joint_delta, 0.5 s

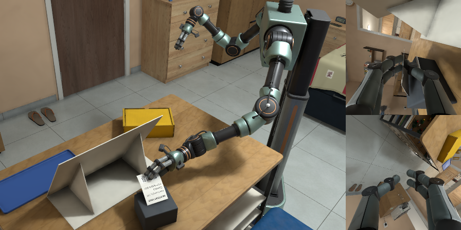R joints 29 16 103 51 -103 -77, 580 -184 190, 33 55 -77, -22 84 50, 13, tips 0 -16 145, 12 15 147, -12 15 147. L joints 0 54 57 -57 -30 132, 487 846 120, 58 81 -7, 11 -17 -98, 0, tips 0 6 145, 12 -6 146, -12 -7 146. Torso joints 732. Base. Camera 303 1681 955, 12 -82 -56, -98 -19 7

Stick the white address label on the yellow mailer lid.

R636408128533593344501t500500500i500500500m500501500 L385617634690420449500t500490495i500507497m500506498 B500500500
